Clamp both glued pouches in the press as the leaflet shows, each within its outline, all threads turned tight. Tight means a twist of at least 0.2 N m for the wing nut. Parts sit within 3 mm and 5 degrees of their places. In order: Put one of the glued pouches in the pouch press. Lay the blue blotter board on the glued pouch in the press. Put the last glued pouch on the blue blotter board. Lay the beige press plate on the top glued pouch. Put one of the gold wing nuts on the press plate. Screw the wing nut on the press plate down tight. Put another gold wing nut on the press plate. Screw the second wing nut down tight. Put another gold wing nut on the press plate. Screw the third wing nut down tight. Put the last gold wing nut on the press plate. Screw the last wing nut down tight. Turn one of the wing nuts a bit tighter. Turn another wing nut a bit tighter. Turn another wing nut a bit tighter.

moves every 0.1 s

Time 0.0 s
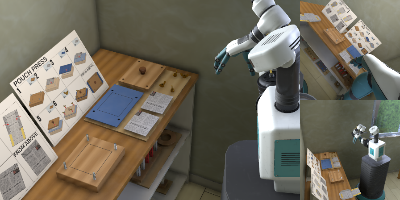C539 R569720557500600500401500514096t515488623i521606624m504606625r487607622l472604602e614714616

R499498497
Rt500499499i500502499
Rt500492497i500509496m500505498r500503499
R500497497t498485492i500518489m500512493r500509495l499505497
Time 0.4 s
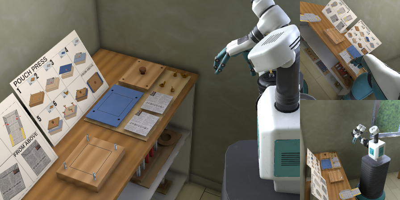C539 R569720557500600500401500514096t515483621i521610623m504609624r487609621l472605602e614714616

Rt500481488i500521486m500520487r500515490l499511492
Rt500484488i500514489m500514489r500516488l498517485
Rt501487489i500509492m500510492l499513488
Rt500488491m500506494r500508493
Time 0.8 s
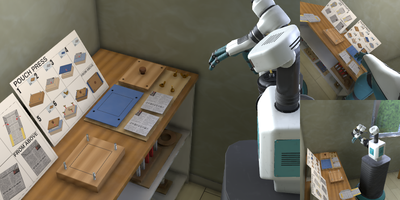C539 R569720557499600500401499515096t514475615i521629609m504627611r487626609l470621588e614714616

Rt499489491r500506495l499504495
Rl499503496
Rt500489492 B501500504
Rt501489492 B502499516
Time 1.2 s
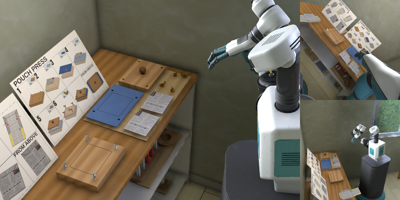C539 R568720557499600500401499514096t514475614i521630607m504630608r487631604l470623586e614714616

B505497532
B507496546
B509495558
B510495566
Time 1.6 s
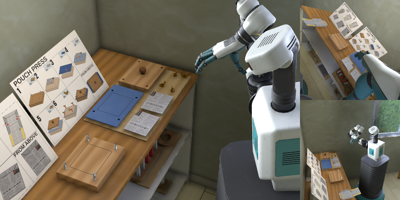C539 R555720553499600500400499499096t514474614i521630607m504630608r487631604l470623586e595714618

B511494571
B511494573
B511494571
B510495563
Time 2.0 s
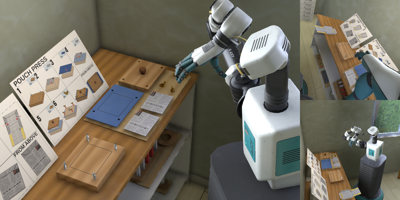C539 R539720544500600500402500478096t514474614i521630607m504630608r487631604l470623586e564714616

B508496552
B506497540
B504498524
hold
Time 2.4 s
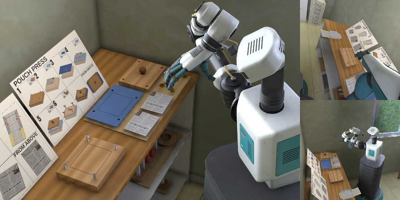C539 R531720539500600500405500468096t514474614i521630607m504630608r487631604l470624585e546714612

hold
hold
hold
hold
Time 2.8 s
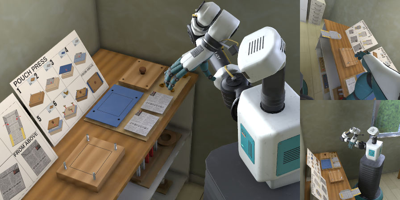C539 R531720539500600500405500469096t514474614i521630607m504630608r487631604l469624585e546714612

R500498497
R501496497e494500499
R502491497e496496499
R504485498e497490500
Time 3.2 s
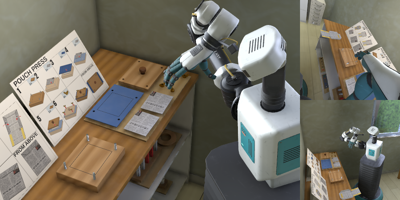C539 R531719539500600500405500468096t514470611i521630607m504630608r487631604l469624585e546713612

R504480498500500501500e496485500
R503476497e502479501
R502472496e514473503
R501470497e521469504
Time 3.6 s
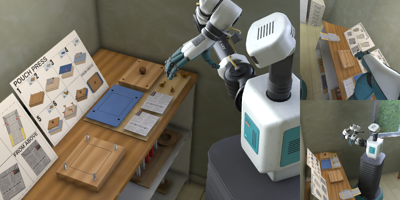C539 R532709539499600500405499468096t515464607i521630607m504630608r487631604l469624585e551703614

R501473497e512473503
R500476496e501478501
R499477496e496481500
R499477497e493482500
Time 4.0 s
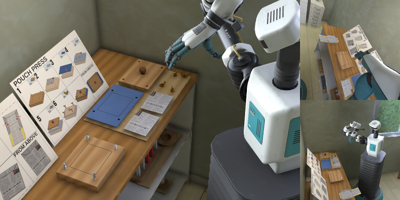C539 R532699539499600500405499468096t515464606i521630607m504630608r487631604l469624585e557691615

R500477497e495481500
R500476496e500479501
R500475496e502477501
R500477496e494481500
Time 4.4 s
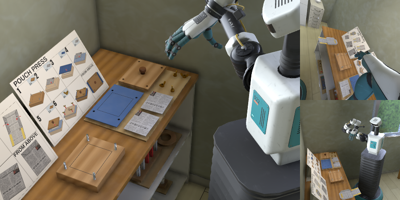C539 R532690539499600500405499468096t515464606i521630607m504630608r487631604l469624585e559681615

R499477496e493482500
R499477496e495481500
R499476497e496480500
R499476496e499479500
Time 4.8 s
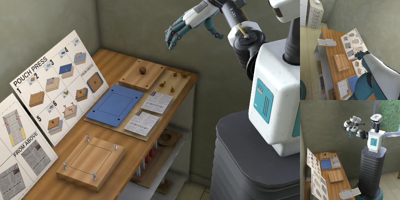C539 R532681539499600500405499468096t515464606i521630607m504630608r487631604l469624585e560671616

R499476496e496480500
R500477496e492482500
R499476496e494481500
R498476496500500499500e496480500
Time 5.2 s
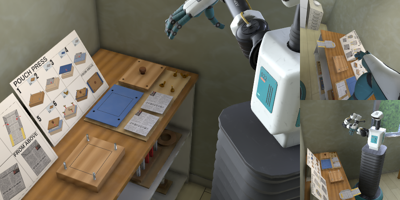C539 R532672539499600500405499468096t515464606i521630607m504630608r487631604l469624585e561662616

R499478497e493483499
R499481496e485489499
R499486496e469498496
R499491496e474502496
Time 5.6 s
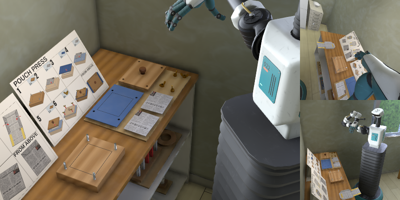C539 R532665539500600500405499468096t515464606i521630607m504630608r487631604l469624585e557655615

Re487503498
hold
hold
hold
